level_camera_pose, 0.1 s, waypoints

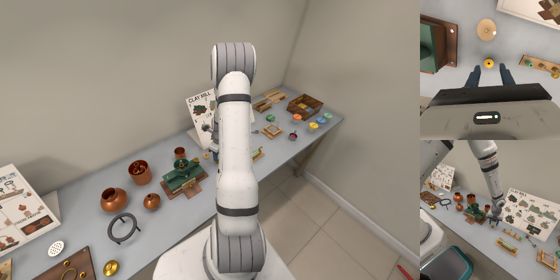R 44 734 580, -1 100 0, 56 0 83, 43. Base. Camera 790, 0 73 69, 100 0 0
R511684395499600500556500583043 B500500500

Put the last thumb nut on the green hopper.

R511685395499600500557500582043
